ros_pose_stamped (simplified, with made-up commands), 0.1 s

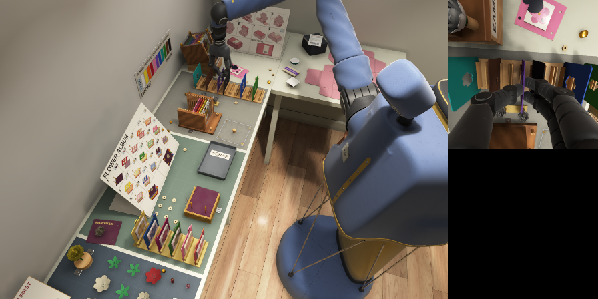R 597 -728 112, -4 1 -100, -94 33 4, 0, tips 0 -10 176, 15 9 178, -15 9 178. Base. Camera 626 655 1204, -2 -62 -78, -100 3 1
pose: {position: {x: 0.5971, y: -0.7280, z: 0.1116}, orientation: {x: 0.578, y: -0.815, z: -0.017, w: 0.014}}
gripper: {position: 0.0000}
thumb: {thumb_x: 0.0000, thumb_y: -0.0097, thumb_z: 0.1757}
index: {index_x: 0.0152, index_y: 0.0091, index_z: 0.1776}
middle: {middle_x: -0.0152, middle_y: 0.0090, middle_z: 0.1775}
base: {forward: 0.0000, left: 0.0000, turn_left: 0.000}

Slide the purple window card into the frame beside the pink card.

pose: {position: {x: 0.5974, y: -0.7274, z: 0.1243}, orientation: {x: 0.578, y: -0.815, z: -0.016, w: 0.014}}
thumb: {thumb_x: 0.0000, thumb_y: 0.0060, thumb_z: 0.1680}
index: {index_x: 0.0152, index_y: -0.0037, index_z: 0.1718}
middle: {middle_x: -0.0152, middle_y: -0.0038, middle_z: 0.1717}
base: {forward: 0.0000, left: -0.0001, turn_left: 0.000}
